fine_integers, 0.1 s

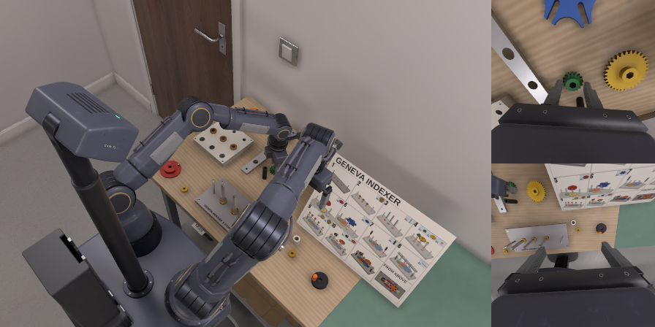R 454 -201 311, 0 0 -100, 0 -100 0, 110. L 624 57 31, 0 0 -100, -50 -87 0, 42. Base. Camera -132 -559 1292, 43 44 -79, 72 -69 0
45377,-20139,31107,-31408,3,37,11000,62430,5681,3143,-30339,8057,24,4168,0,0,0

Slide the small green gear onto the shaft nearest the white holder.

45373,-20147,31105,-31411,3,36,11000,62456,5709,2761,-30339,8062,11,168,0,-7,-1
